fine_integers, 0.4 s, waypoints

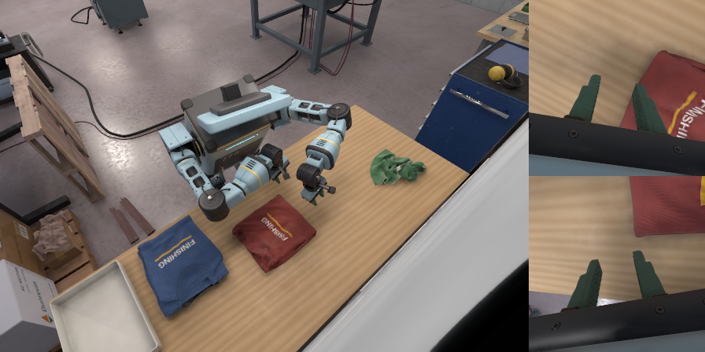R 327 97 190, 0 26 -96, 19 -95 -26, 40. L 521 153 202, 12 29 -95, 22 -94 -26, 40. Base. Camera 930 -366 1207, -51 31 -80, 55 83 -3
32653,9728,18980,-28633,-2733,-357,3987,52096,15346,20162,-28406,-2995,-2119,4027,0,0,0

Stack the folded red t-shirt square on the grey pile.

32645,9674,18988,-28625,-2735,-372,3987,52090,15293,20175,-28394,-2993,-2119,4027,-103,600,17
